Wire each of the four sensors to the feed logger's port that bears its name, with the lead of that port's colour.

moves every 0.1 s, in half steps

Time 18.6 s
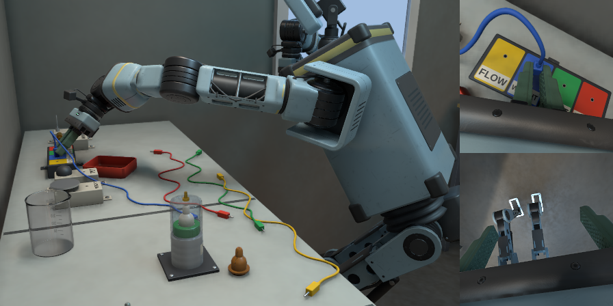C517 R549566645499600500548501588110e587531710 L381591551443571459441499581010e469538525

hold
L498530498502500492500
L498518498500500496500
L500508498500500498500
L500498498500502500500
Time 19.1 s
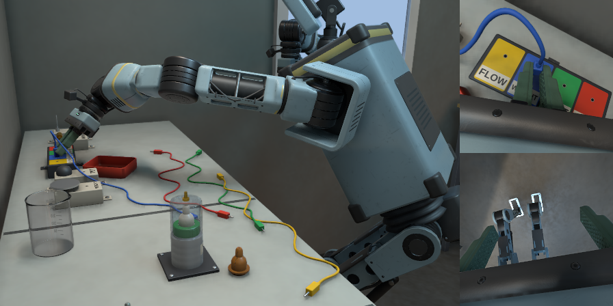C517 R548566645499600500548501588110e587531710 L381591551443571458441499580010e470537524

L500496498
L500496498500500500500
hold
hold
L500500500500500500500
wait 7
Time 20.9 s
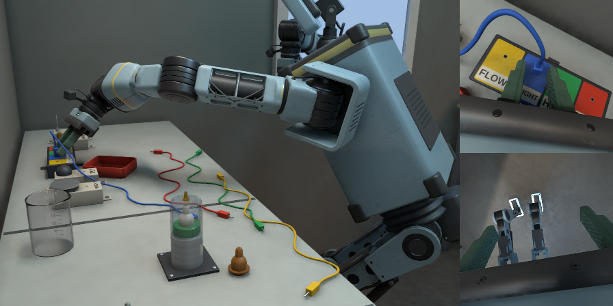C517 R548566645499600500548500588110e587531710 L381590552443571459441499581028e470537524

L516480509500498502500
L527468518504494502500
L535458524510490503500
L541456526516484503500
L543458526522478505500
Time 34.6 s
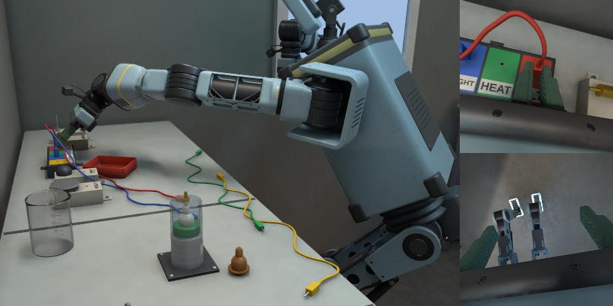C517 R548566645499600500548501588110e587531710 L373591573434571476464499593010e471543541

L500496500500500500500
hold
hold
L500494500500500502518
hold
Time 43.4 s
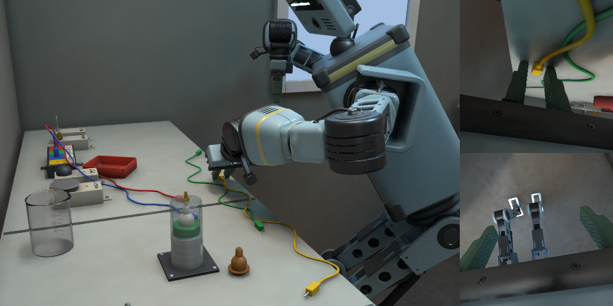C517 R538566629499600500515500599110e552531703 L493600535475571566406500465019e552551437

hold
hold
hold
L496500500
L496490500496502502500
L498472502490506505500
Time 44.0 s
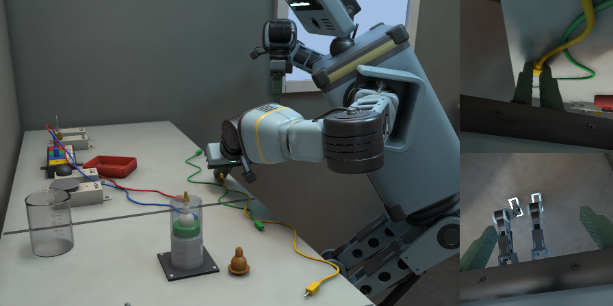C517 R537566629499600500515500599110e552531703 L492599535476572565406498467010e551550437

L500456508484512507500
L495448518479516509500
L488446529475520511500e444462531
L488448537471522512500e432452542
L486452543471522514500e429450550
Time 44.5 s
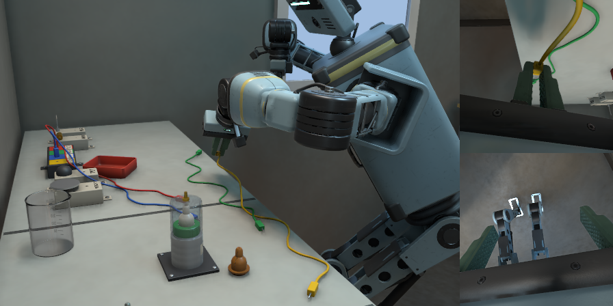C517 R537566629499600500515500599110e552531703 L490585542478583552403483485010e540542443

L486454543471522512500e433450554
L486454543471522512500
L485454545471522512500
L483452545471522514500
L484454543473522513500
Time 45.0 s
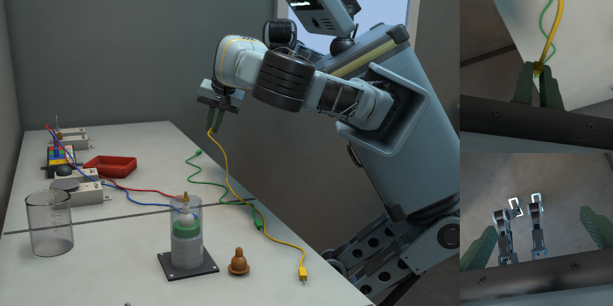C517 R538566629499600500515500599110e552531703 L486572554476591533405471512010e523529460

L486460539475520511500
L488466531479516509500
L493476522486510507500
L495486512492506506500
Le502488506
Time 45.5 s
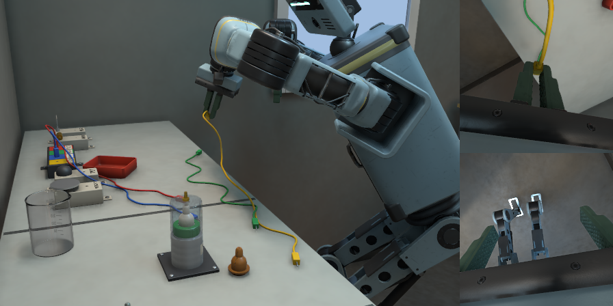C517 R538566629499600500515500599110e552531703 L484566560473594522409467527010e517520473

hold
hold
hold
hold
B502502496
B509507486
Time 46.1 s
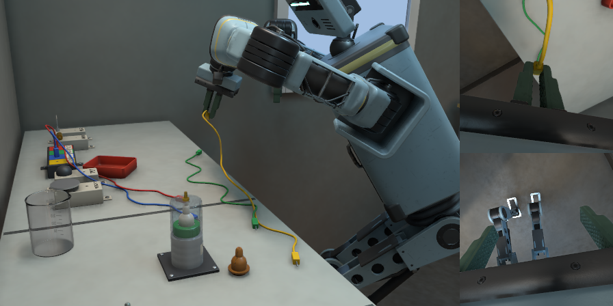C517 R538566629499600500516501599110e552531703 L484566561473593523410467527010e517519473

B518514471
L494504498500500498500 B527521457
B534527447
B539530441
B540530438
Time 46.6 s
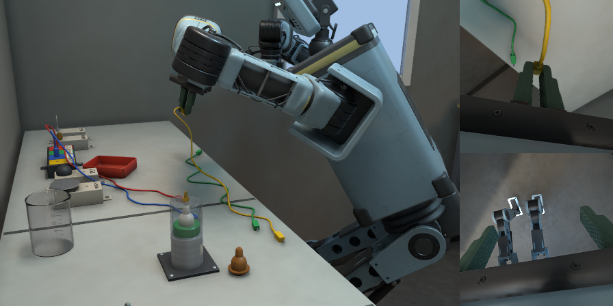C517 R530566632499600500534500594110e557531702 L464566575478594527416468543010e485519481

B538528440
B534525446
B527521457
B518515470
B509507485
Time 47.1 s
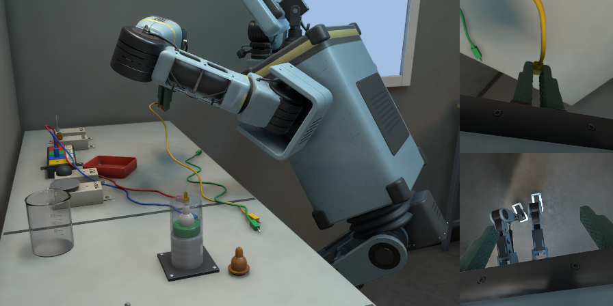C517 R523566636499600500549500587110e562531701 L449566590483594530424468557010e451519496

hold
hold
hold
hold
hold
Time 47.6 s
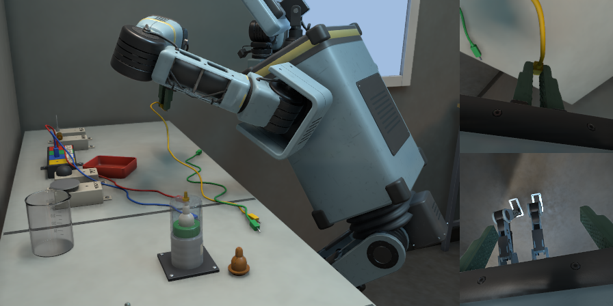C517 R524566636499600500549500587110e563531701 L450566591483594530424468557010e451519497

hold
hold
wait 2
L488500503496502502500
L471500508492504506500
L449502515485506511500
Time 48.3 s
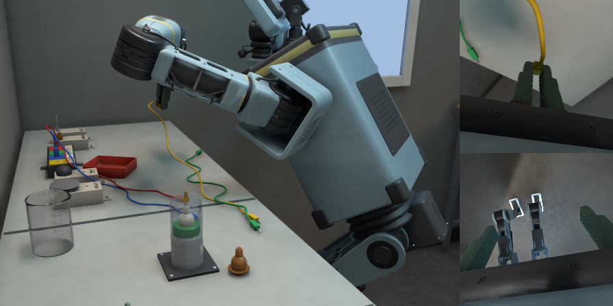C517 R524566636499600500549500587110e562531701 L447566591482594528426468559010e450519499

L427504522479510515500
L410504527473512519500
L398502530471514520500e502486578
L394502532471514520500
L394500532471514522500
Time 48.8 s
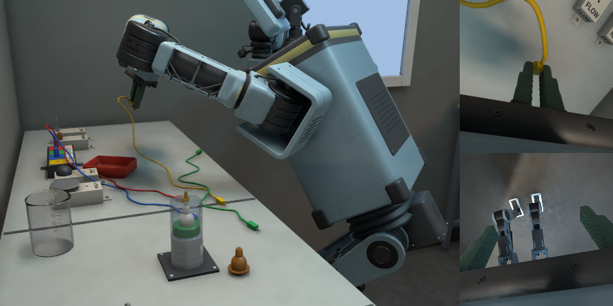C517 R523566636499600500549500587110e562531701 L423567599469595508438473573010e450517518

L394502532471514522500
L394500532471514522500
L400508526471514522500
L409516521471514522500
L421530512471514522500
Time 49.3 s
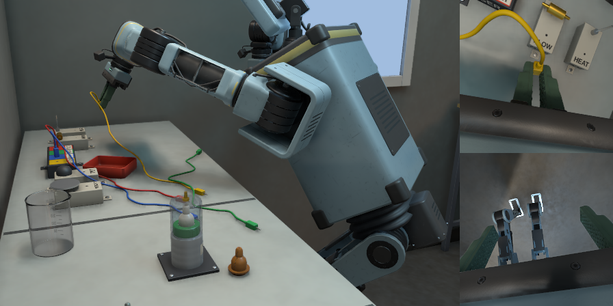C517 R523566636499600500549500587110e562531701 L396569606451586488452485586010e453522542

L432542502471514522500
L444550497473514521500
L456548494475512519500
L470538494483508513500
L480524497489506509500
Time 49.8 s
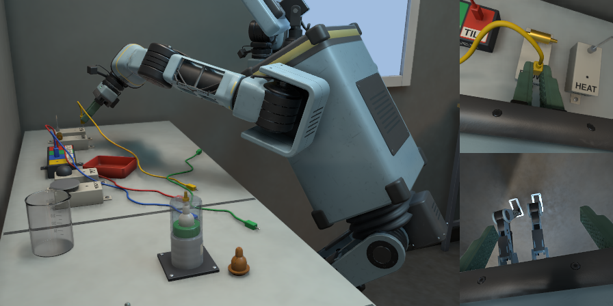C517 R523566636499600500549500587110e562531701 L382581606436573476463499593010e454532552

L490512497
hold
hold
hold
L496504500
L490512495
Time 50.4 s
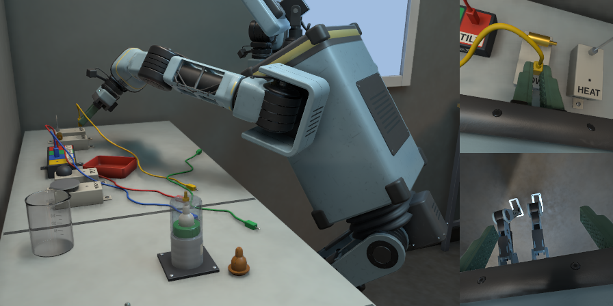C517 R524566636499600500549501587110e562531701 L381582605434571475464500593010e454533552

L486518493500500498500
L484520491
L490520495
L496518498
L498516500
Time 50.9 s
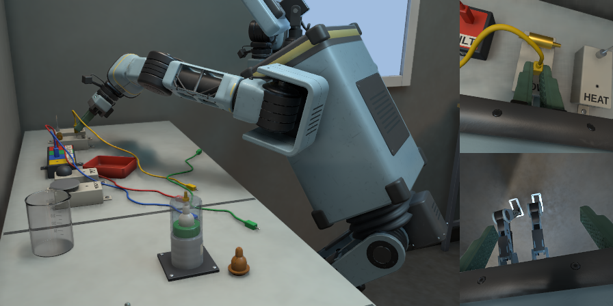C517 R523566636499600500549500587110e563531701 L378587604434571475464500593010e453537552

L500516500
L500514500
L500514500
L500510500
hold
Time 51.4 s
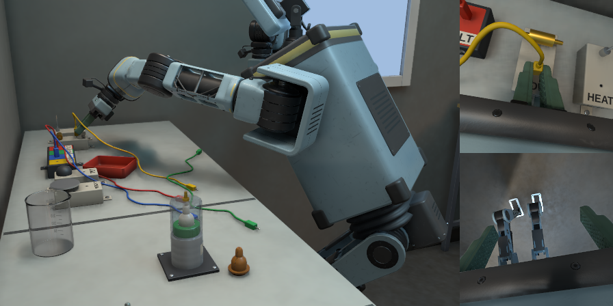C517 R524566636499600500549501587110e563531701 L378589604434571475464500593010e453538552

hold
L500514500502500496500
L500520500502500494500
L500526500502500494500
L500532500500500494500
L500530500500500494500
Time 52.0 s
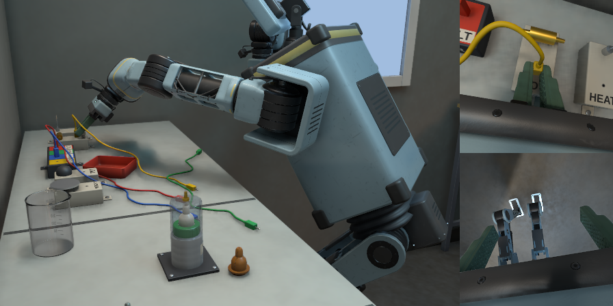C517 R524566636499600500549501587110e562531701 L378591604435572476464499593010e453539553

L500532500
L500534500
L500532500
L500524500
L500514500500502496500
L502506500500502498500
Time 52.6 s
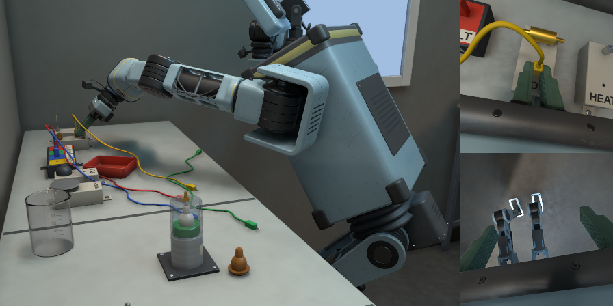C517 R524566636499600500549501587110e562531701 L378591604434571476465499594010e453539552

L502498502500500500500
L502496502
hold
hold
L502496500500500502518
hold
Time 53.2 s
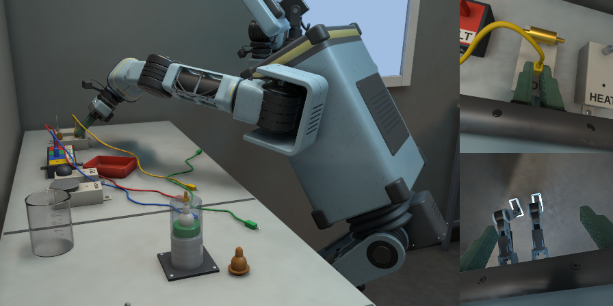C517 R523566636499600500549500587110e562531701 L378591604434571475464499593015e453538552

hold
hold
L502496502
L510488505
L524476507502500496500
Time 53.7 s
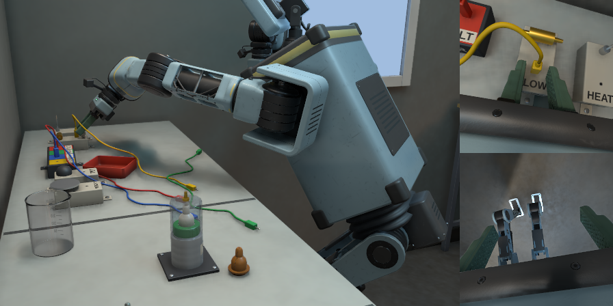C517 R523566636499600500549500587110e562531701 L379589605434571475464499593028e453537552

L537466510506496494500
L550456509513492491500
L560454501517488483500
L567452492521486479500e496448460
L569456484525484477500
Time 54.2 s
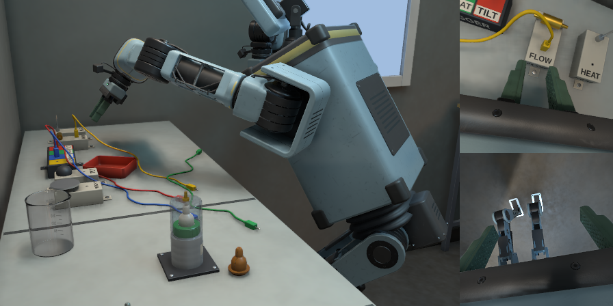C517 R523566636499600500549501587110e563531701 L393578605445581480457492590028e453526545

L571458478527484477500
L571460476527484475500
L573462476525482475500
L575470476525482475500
L578482474525484475500
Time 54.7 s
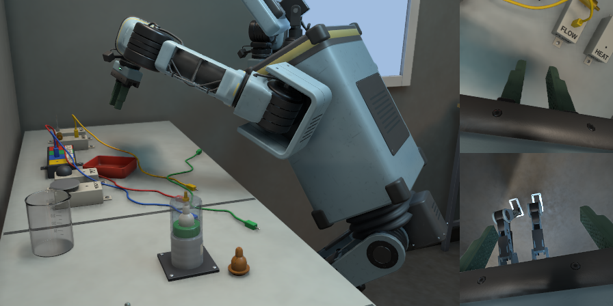C517 R524566636499600500549501587110e563531701 L413567599465594495441482579028e450518527

L580494472527484475500
L582502473527482475500
L584506473525482475500e496508426
L586508475526484473500e500508428
L586508475528484473500
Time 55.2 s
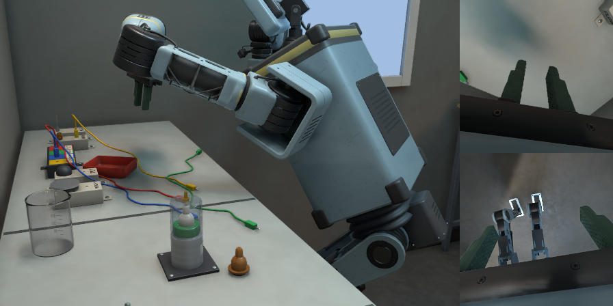C517 R523566636499600500549501587110e563531701 L435567592485598515426479564028e449519507

L584508473527484475500
L584508473525484475500
L582508475525484475500
L579510476527482475500
L571520480527482475500e514534431
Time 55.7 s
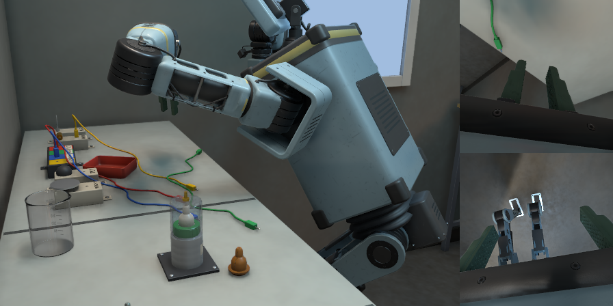C517 R524566636499600500549501587110e563531701 L457569585502593538413483547028e451526487

L559530483525484475500e516534437
L549542487525484475500
L539552490525484475500
L532552494525486477500
L528548496523486479500
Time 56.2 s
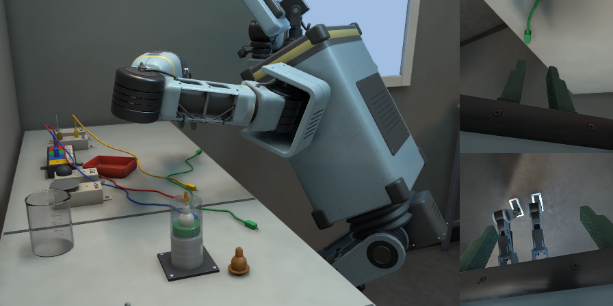C517 R523566636499600500549501587110e563531701 L469580581514579559405494530028e455538472

L524538495519488483500
L516526495513492489500
L508516496506496494500
hold
hold
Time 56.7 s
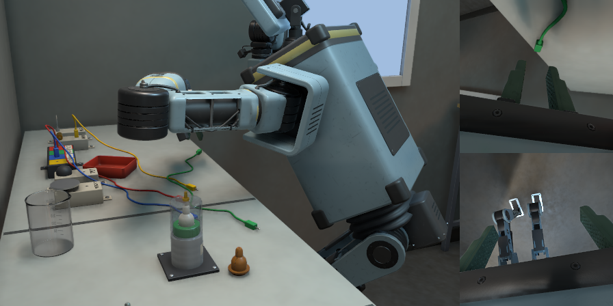C517 R523566636499600500549501587110e563531701 L473586580517571568403500523028e458545466

hold
L502506508500500500494
L503514516
L507528526
L508536537502498500500e476504543
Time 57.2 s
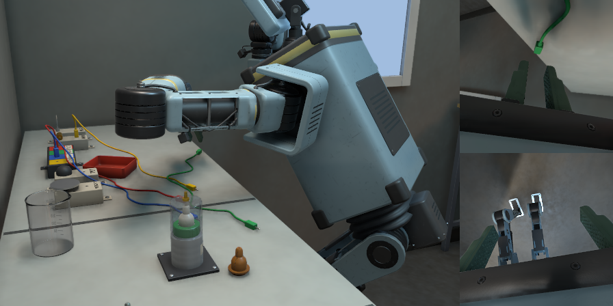C517 R524566636499600500549500587110e562531701 L474589584517571568403500523022e455545470

L508540538e474502543
L508538535
L505536524
L501528514
L502522506
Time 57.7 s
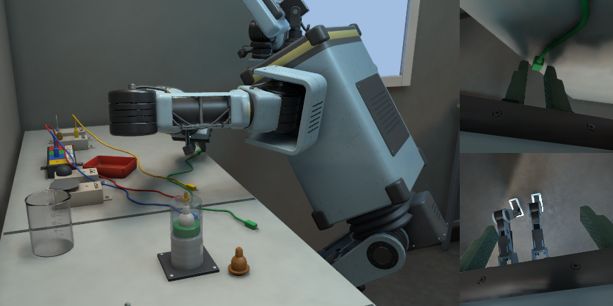C517 R524566636499600500549500587110e562531701 L475599592516570569403500523022e450548479

L502512502
L500506500
hold
hold
L500506500498500500478
hold
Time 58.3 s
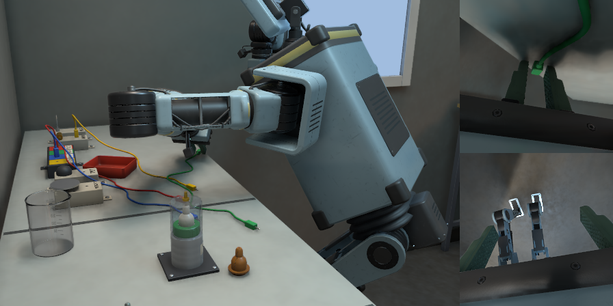C517 R524566636499600500549500587110e562531701 L475600592516570569403500523019e450548479

hold
hold
L500500502498500502500
L500490500498502504500
L496472506496508508500
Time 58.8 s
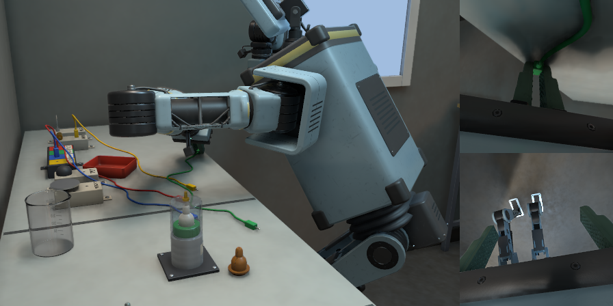C517 R523566636499600500549500587110e562531701 L475600592516571568403499523010e450548480

L489452513493512514500
L478442529491516520500
L467440544489520525500e486442565
L459442556486524527500
L454442564484524527500
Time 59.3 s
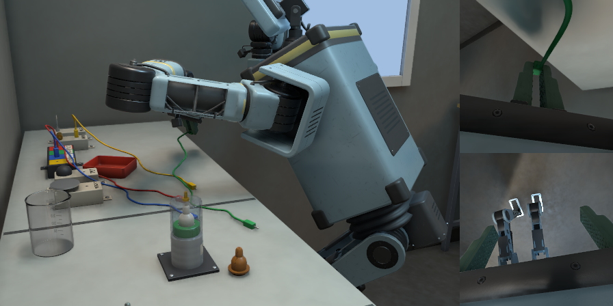C517 R523566636499600500549500587110e562531701 L469585601512580559410484540010e447535493

L452448569486524527500
L450450573486524529500
L448458573486524529500e505462594
L446468577486524529500e509470595
L442480579486522529500e513480599
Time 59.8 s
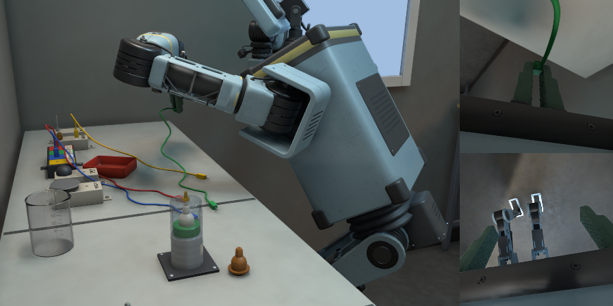C517 R524566636499600500549500587110e562531701 L455573621502589546428469562010e447525518

L439484583486522527500e518488603
L439488585486524527500e526490604
L439490585488524529500
L438488577488522531500
L432490562486522529500
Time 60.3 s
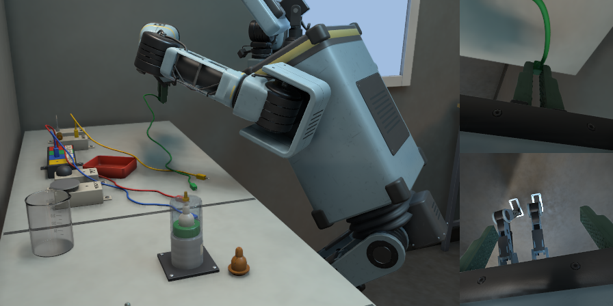C517 R523566636499600500549500587110e562531701 L440569643487593536452463580010e454524546

L424492536486524529500
L416496503486524529500
L409496477488524529500
L404496459488524529500
L403498448486524527500
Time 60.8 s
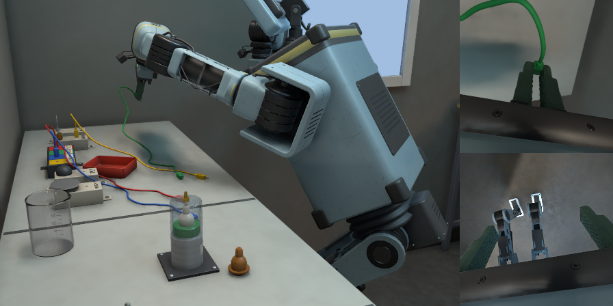C517 R523566636499600500549500587110e562531701 L417568643470591529482464592010e457525554

L403498446484524527500
L405498449486522529500
L405496449486522529500
L408502453486524527500
L414510461486524527500
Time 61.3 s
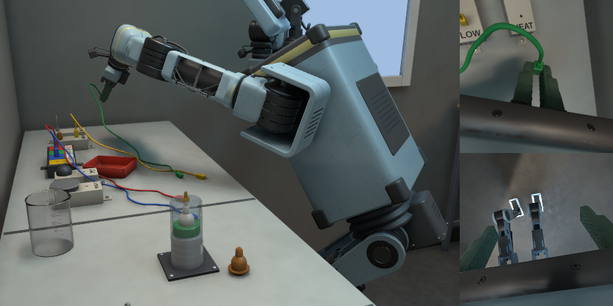C517 R524566636499600500549501587110e563531701 L391567629453584526511476596010e453528547

L425524474484524529500
L437538486484524529500
L448548497486522527500
L458552504489520523500
L468544506491518520500
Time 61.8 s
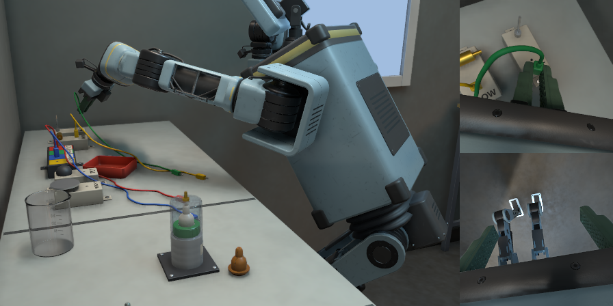C517 R523566636499600500549500587110e563531701 L375578626439574528535494593010e451535546

L478530505493512514500
L488516503498506508500
L496506502
hold
hold
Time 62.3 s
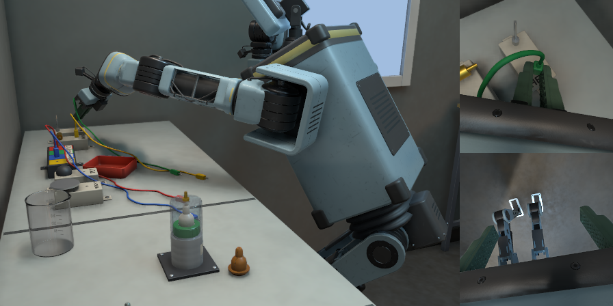C517 R523566636499600500549500587110e563531701 L372582627435570529541499591010e450539547

L496506500
L492512502
L488518505500500498500
L486520507
L490520505
